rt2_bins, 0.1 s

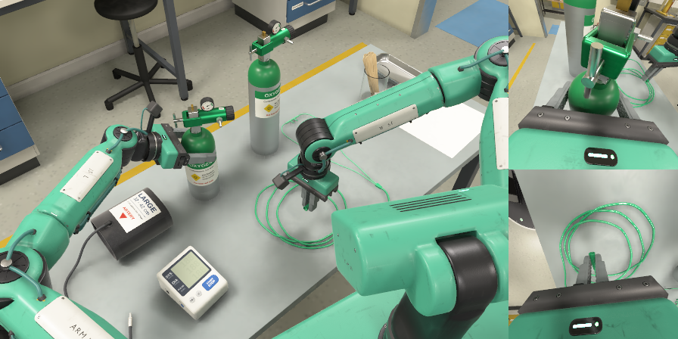R 490 -168 873, 0 -1 -100, 96 29 0, 9. L 712 -1 959, 0 -90 -44, -100 1 0, 81. Base. Camera -45 258 1744, 59 -31 -74, -48 -87 -2

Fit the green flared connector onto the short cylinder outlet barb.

0 133 134 139 128 128 101 255 128 128 128 128 128 128 117 128 128 128
